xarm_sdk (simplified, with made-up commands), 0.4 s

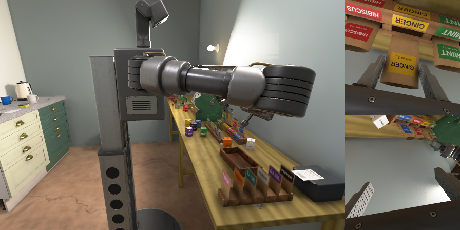R 581 -44 250, 43 81 -41, -78 56 29, 110. L 618 365 144, 53 1 -85, -2 100 0, 62. Base. Camera 116 -837 483, 7 96 -28, 100 -7 -1
right.set_servo_cartesian([580.9, -44.2, 249.6, 145.0, 60.2, -156.9])
right.set_gripper_position(850)
left.set_servo_cartesian([618.1, 365.1, 143.6, -179.7, 31.9, -178.5])
left.set_gripper_position(481)
base.move(0.0, 0.0, 0.0)

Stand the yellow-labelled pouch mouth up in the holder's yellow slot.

right.set_servo_cartesian([580.7, -44.1, 249.9, 144.9, 60.2, -156.9])
left.set_servo_cartesian([617.5, 366.6, 141.2, -179.9, 31.8, -178.2])
left.set_gripper_position(479)
